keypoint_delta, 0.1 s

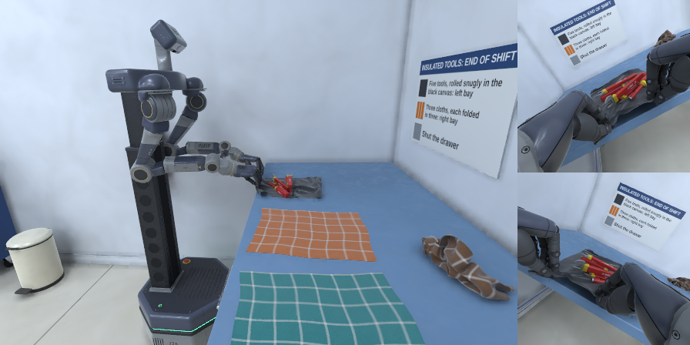R -24 434 1218, 43 87 26, 90 -44 -1, 0, tips 16 41 125, 23 50 126, 4 47 126, -13 47 122, -27 49 109. L -15 434 1340, 38 87 -32, -89 44 14, 0, tips 14 -38 126, 21 -50 125, 4 -49 126, -13 -47 122, -28 -49 110. Base. Camera 1282, -1 30 95, 100 4 0

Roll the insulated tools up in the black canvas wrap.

R488508500512496499511494499t501519493i497488495m500495497r500500500l500500500 L491508502510496499509494499t503477492i499512495m501507496r500500500l500500500 B500500500
